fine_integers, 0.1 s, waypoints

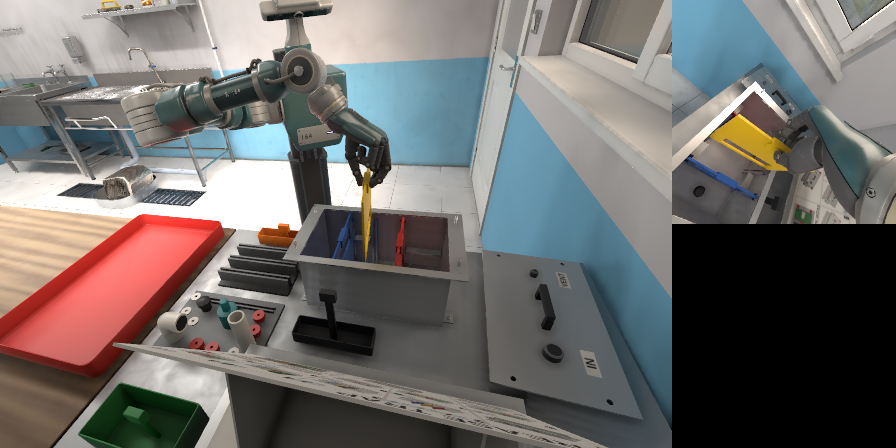R 524 27 298, 15 -8 -99, 44 90 0, 7, tips 15 35 124, 24 57 126, 6 58 125, -10 43 56, -22 42 51. Base. Camera 1045 -152 587, -80 16 -58, 26 96 -9
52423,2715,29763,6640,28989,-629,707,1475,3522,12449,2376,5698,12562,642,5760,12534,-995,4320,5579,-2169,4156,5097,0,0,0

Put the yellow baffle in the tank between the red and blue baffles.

52517,2798,29431,7906,28699,-729,0,1705,5112,11895,2203,4820,12251,549,4965,12138,-1007,4349,5555,-2100,4081,5187,43,60,-4
